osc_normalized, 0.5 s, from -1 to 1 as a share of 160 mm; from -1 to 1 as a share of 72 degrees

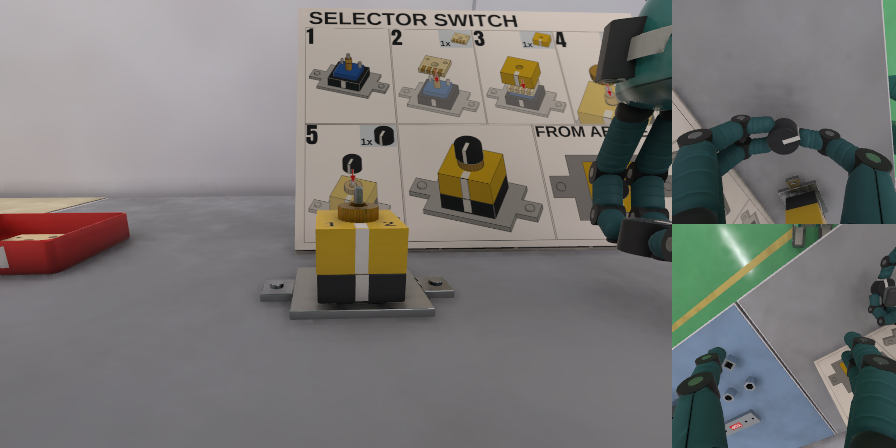R 489 -235 176, 0 0 -100, 0 100 0, 126, tips 0 -75 146, 12 74 147, -12 74 147. L 428 -45 39, 0 0 -100, -100 -7 0, 20, tips 0 20 128, 12 -17 130, -12 -17 130. Base. Camera 172 42 104, 86 44 -24, 45 -89 0

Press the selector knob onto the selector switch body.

[0.000, 0.000, 0.000, 0.000, 0.000, 0.000, -1.00, 0.000, 0.000, 0.000, 0.000, 0.000, 0.000, 0.000, 0.000, 0.000, -0.095, 0.260, 0.337, 0.000, 0.000, 0.000, 0.91, 0.000, 0.000, 0.000, 0.000, 0.000, 0.000, 0.000, 0.000, 0.000, 0.000, 0.000, 0.000]
